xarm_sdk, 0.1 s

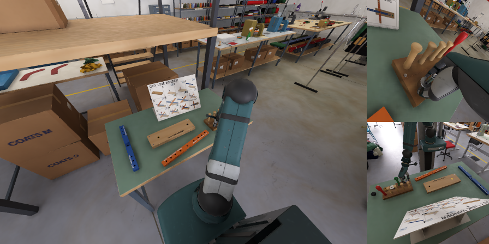R 491 -366 44, 14 10 -99, 57 -82 0, 13, tips 15 27 124, 15 67 125, 7 44 66. Base. Head -25 47. Camera 13 138 753, 62 -29 -73, -43 -90 0
arm.set_servo_cartesian([491.0, -365.9, 44.2, -179.8, -9.8, 34.4])
arm.set_gripper_position(117)
arm.move_thumb(15.3, 27.0, 124.0)
arm.move_index(15.3, 66.7, 124.8)
arm.move_middle(6.5, 43.7, 66.3)
base.move(0.0, 0.0, 0.0)
head.move(-25.5, 46.7)

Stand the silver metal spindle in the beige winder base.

arm.set_servo_cartesian([491.4, -364.4, 64.8, -179.9, -9.8, 34.4])
arm.set_gripper_position(0)
arm.move_thumb(16.5, 38.4, 121.3)
arm.move_index(16.7, 55.9, 122.1)
arm.move_middle(6.5, 43.7, 63.9)
head.move(-25.4, 46.7)
